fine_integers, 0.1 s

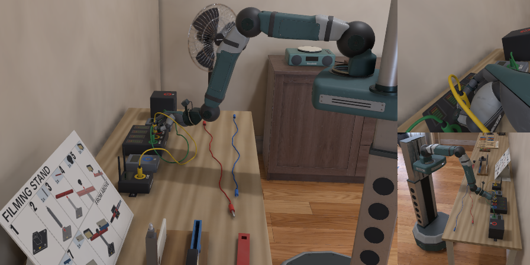R 736 148 83, 57 67 -47, 77 -64 1, 3, tips 17 34 106, 18 58 108, 7 45 63. Base. Camera -105 1453 698, 41 -83 -38, -90 -44 1
73556,14794,8276,-21554,-10070,-12948,298,1743,3357,10629,1830,5813,10786,667,4496,6289,0,0,0

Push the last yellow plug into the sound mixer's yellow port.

73405,14894,8114,-21558,-10057,-12939,36,1943,4457,10130,2030,4713,10186,669,4494,6299,0,0,2
